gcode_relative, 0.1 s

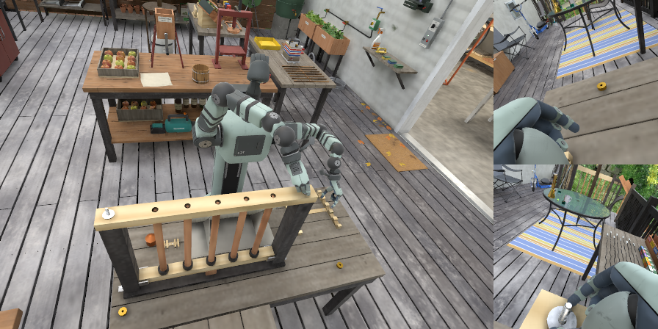R 542 71 1156, 8 48 -87, 99 -16 0, 17, tips 14 18 105, 13 59 105, 5 36 58, -8 35 52. L 363 399 801, 17 -38 -91, -91 -41 1, 40, tips 13 -2 105, 13 -74 106, 5 -37 63, -8 -34 56. Base. Camera 1052 -386 1814, -67 29 -68, 26 95 15

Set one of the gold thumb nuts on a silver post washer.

T1 G91 G1 X-3.3 Y-0.2 Z7.3 A0.0 B0.0 C0.0 S25.6
T1 M100 (thumb) -0.5 -1.8 0.0
T1 M100 (index) 0.0 2.9 0.0
T1 M100 (ring) 0.0 -0.5 1.0
T2 G91 G1 X24.0 Y-1.5 Z-7.5 A2.1 B0.8 C-0.5 S35.1
